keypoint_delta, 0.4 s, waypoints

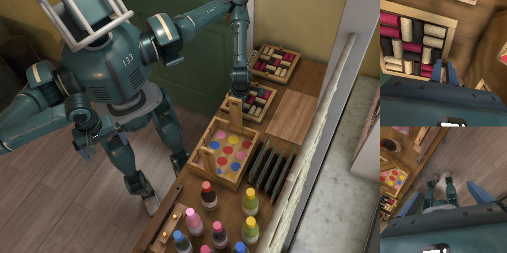R -376 869 526, 0 100 0, -91 0 -42, 110. L 55 1162 853, 0 100 3, -50 2 -87, 12. Base. Camera 1221, -11 82 55, 99 13 0

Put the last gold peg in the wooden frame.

R500500500 L500511500505500510494501489 B500500500
